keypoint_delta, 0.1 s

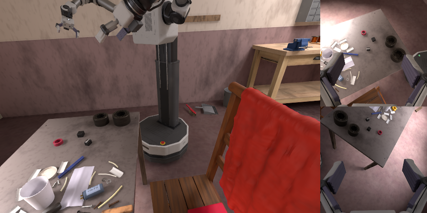R -608 38 1109, 24 63 -74, -73 -39 -57, 96. L -177 41 570, -74 61 27, 36 4 93, 96. Camera 1220, -2 48 88, 100 4 0

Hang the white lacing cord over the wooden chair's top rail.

R500500500500500500500500500 L491508487492505480509506505
